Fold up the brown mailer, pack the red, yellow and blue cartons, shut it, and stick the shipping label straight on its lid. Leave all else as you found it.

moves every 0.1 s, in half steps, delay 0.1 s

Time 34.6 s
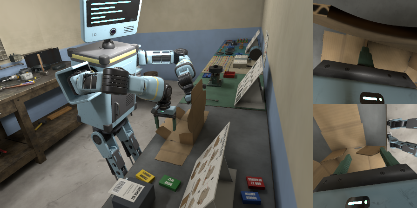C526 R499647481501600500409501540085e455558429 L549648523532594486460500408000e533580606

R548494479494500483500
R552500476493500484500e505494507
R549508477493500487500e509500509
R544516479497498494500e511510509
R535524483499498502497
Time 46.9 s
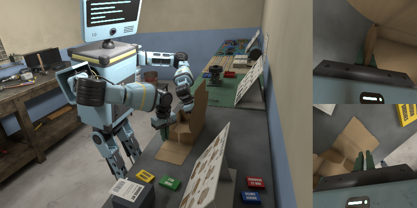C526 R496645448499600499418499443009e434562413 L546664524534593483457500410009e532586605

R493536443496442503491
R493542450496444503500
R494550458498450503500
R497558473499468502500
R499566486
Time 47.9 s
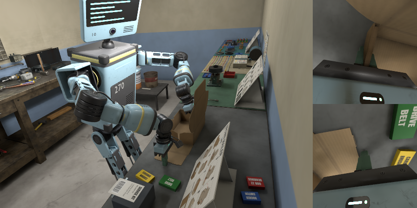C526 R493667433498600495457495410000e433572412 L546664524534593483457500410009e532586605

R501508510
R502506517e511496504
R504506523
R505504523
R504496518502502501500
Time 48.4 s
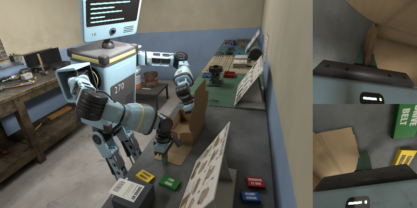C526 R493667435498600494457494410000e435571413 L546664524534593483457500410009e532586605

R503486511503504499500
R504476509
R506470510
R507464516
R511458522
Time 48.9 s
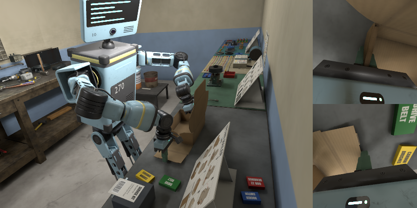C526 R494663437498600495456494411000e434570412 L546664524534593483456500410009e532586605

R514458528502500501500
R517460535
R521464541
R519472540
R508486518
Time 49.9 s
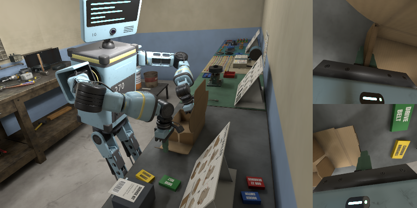C526 R494655438498600496456495411000e433567412 L546664524534593483456499410009e532586605

R495556488506500497500
R501542503508500498500
R508520511
R508502514501500498500
R507482513
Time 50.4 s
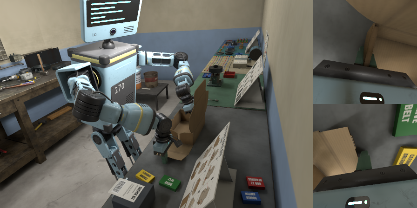C526 R493666436499600500456500410000e433572411 L546664524534593483456499410009e532586605

R504462509
R507442516
R515430527500500500514
R519424536
R522424542500500500534e519458515
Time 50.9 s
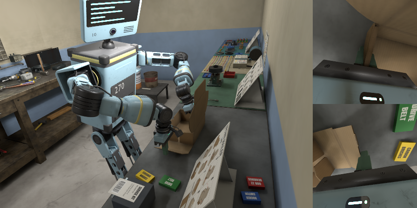C526 R496654441500600500456500410000e432566412 L546664524534593483456499410009e532586605

R526430549e527458522
R529438555499500502527
R530452558
R530466562500500500527
R531480563
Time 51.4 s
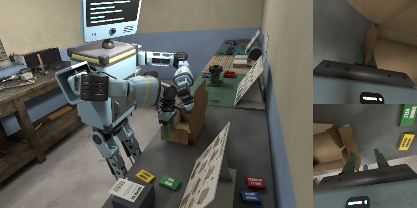C526 R503635456500600500455500411060e442556419 L546664524534593483456499410009e532586605

R533492564502500501523
R531510563e551500540
R530524562500500500507
R525544550
R522558539
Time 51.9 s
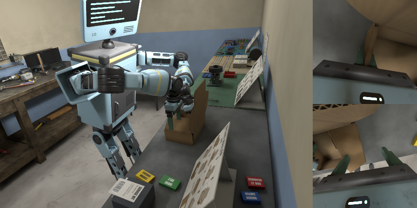C526 R511635472500600500455500411094e453556428 L546664524534593483456499410009e532586605

R512566523
R507564508501500498487
R508552498497500489500
R517540491490500481474
R520532493489500475500
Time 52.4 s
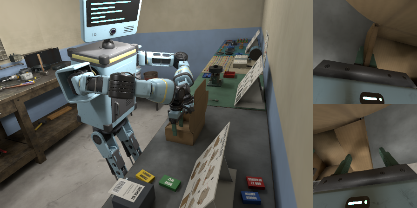C526 R514650477503600499455501411082e459565432 L546664524534593483456499410009e532586605

R520532493487500474480e507498508
R519534486486500476500
R523534476486502476486
R521526482489500475500
R519520483488500480482
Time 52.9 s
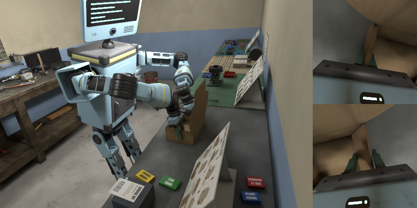C526 R520658475526596488455501411037e461566434 L546664524534593483457500410009e532586605

R510512485493500487500
R504506484497500494490
R502502485498500499490
R500500484499502502490
R500498488500502500491
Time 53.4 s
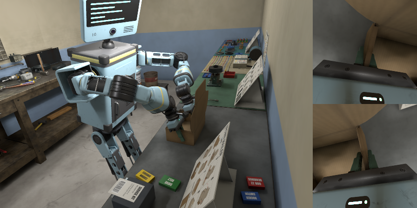C526 R521660472535592483456500410016e460567433 L546664524534593484458499409009e532586605

R500498491
hold
R501498494497500501494
R501498494497500501494
R501498494500500500494
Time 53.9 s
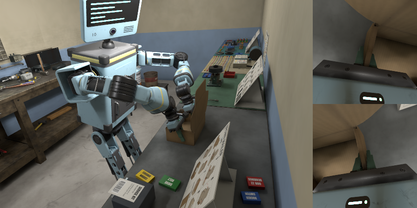C526 R521660471535592483456500410011e460567433 L546664524534593483457499409009e532586605

R503500495500502500495
R502500497500502500495
R502498497
R502498497
hold
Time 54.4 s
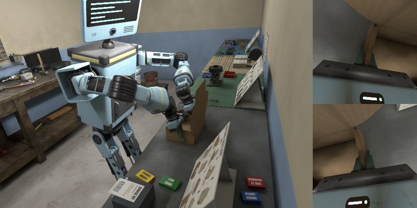C526 R521660471535592483456500410009e460567433 L546664524534593484458499409009e532586605

hold
hold
hold
hold
R502500497501500498507 L503510499500500496507
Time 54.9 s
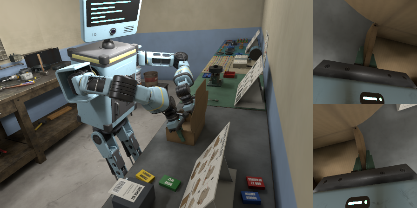C526 R521660471535592482456500410009e460567433 L546664524534593484458499409009e532586605

R503512499
R502524501 L503512499
R499534502502500501507 L503516499
R499540502 L503522499
R499540502 L503528499
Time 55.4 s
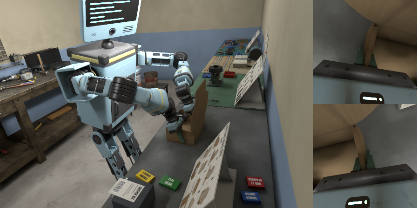C526 R521663471536592482456500410010e461570433 L546664524534593484458500409009e532586605

R501544503502500501500 L503536499
hold
R502538501501500498510 L503536499499500497510
R504538500500500496504 L503536499498500495504
R506504497500500500497 L508504498500500500497
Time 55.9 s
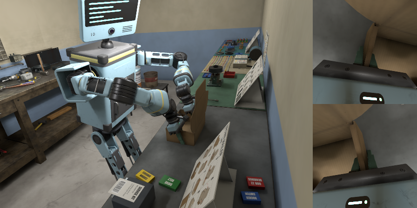C526 R520665471533593484456501410020e461570433 L546665524533593484458499409019e532586605

hold
hold
R507504495496500495497
R506506497
hold
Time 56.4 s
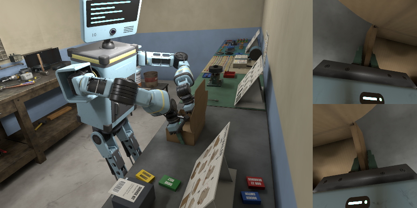C526 R521664471532594485456501410017e461570433 L546664523533593484457499410016e532586605

R504508497498502499516 L503508499500500500514
R504508497
R503508499500500500500
hold
R503506499 L502506501
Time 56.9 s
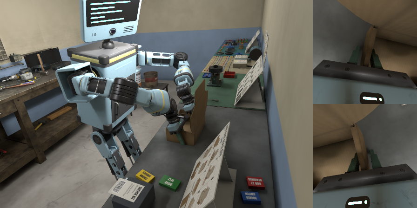C526 R521664471533593484456501410030e461570433 L546664523533593483457499410030e532586605

R494480503 L493482505502500501500
R481446510 L480448512
R471416516 L468418517502502501500
R463408516499502502503e478434495 L461410522
R463420505501508503500 L461416533504502505500
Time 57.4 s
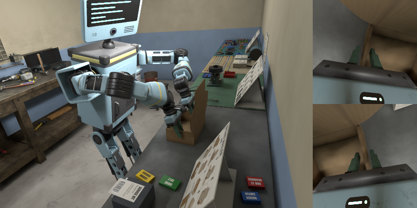C526 R516648474533593484455500411033e457559431 L541649527533593484456500410030e533578610

R462438490503518504508 L468424546506502510500
R458472468507534504500 L475450571509500517500
R461496451510546503507 L483470593511498522500
R461514442511550504500 L487484605511496525500
R461516442512552502507 L488486608511496525500
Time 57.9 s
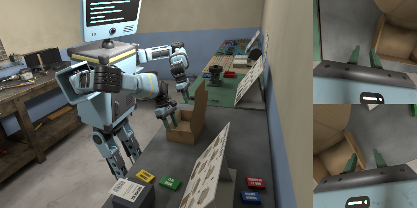C526 R505641465525595481429505430048e447555423 L535635547519598491457500410030e528570628

R460518439512554502500e455510466 L489490602511498525500
R460518437512554502508 L490492593511498522500
R461518437512552502500 L492492576510498519500
R460518439511552504507 L491494557508498514500
R461518437510552503500 L495498534505500507500e488494518
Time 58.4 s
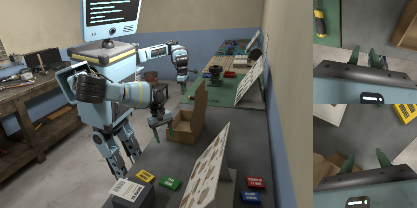C526 R494645448514598483404509474070e433559414 L532632569502600499459500409030e520570646

R461518437511552501507 L498500512503500504500
R461518437512552502500
R461516437512552502508
R461516437512552502500
R460516439511552501507
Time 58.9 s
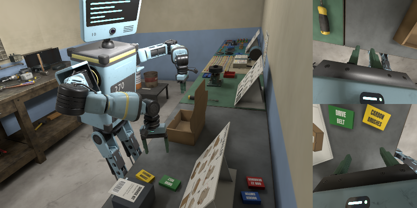C526 R483649431505599490403508524085e417564407 L532632571501600500459500409030e520569647

R460516439511552501500
R462516440511552501505 L500502500
R467516445511546501500
R471512454510538503500
R482508470505526503500
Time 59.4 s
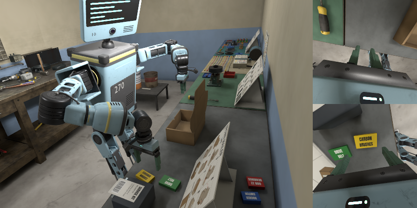C526 R473653416501600498423502564097e403569404 L532632571501600500459500409030e520569647

hold
hold
R500500500
hold
hold
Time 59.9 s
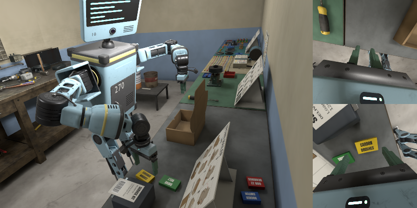C526 R473653415501600499426501567097e403569404 L532632571501600500459501409030e520569647

hold
L498502499
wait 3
R492522502503500499500
R485542503e492524498
R486548501502500501500e497526498
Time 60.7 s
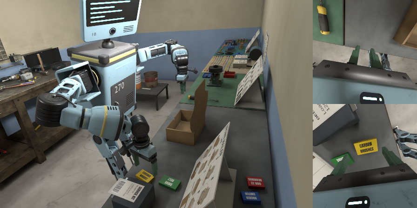C526 R471658415501600500426501567097e402571404 L532633571500600500459500409030e520569646

R493544501 L500500500
R498536499
R499528502
R499514502
hold
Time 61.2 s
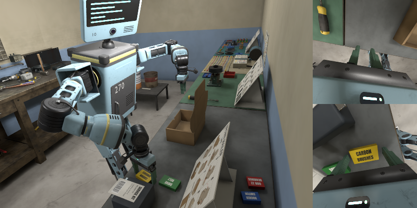C526 R470666415500600500426500567097e404575404 L532633571500600500459501409030e520569647

hold
R500502500500500500460
R500502500500498500460
R500500500500498500460
R500500500500500500460
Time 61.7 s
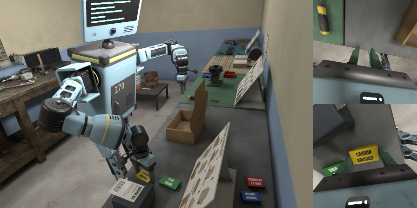C526 R470666415500600500425500566074e404575404 L532633571500600500459501409030e520569647

R500500500500500500490
R500500500500500500490
R500500500500500500490
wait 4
R503462504
R508428511
R523428540500498500500
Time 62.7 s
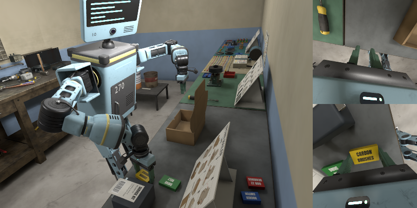C526 R470664415500600500425500567073e403574404 L532633570500600500459501409030e520569646

R540454572499494502500e552476506
R553466586499492502500e572478510
R555470590500492500500e576480515
R553476591502492501500e579484519
R553474591501492498500e582484525
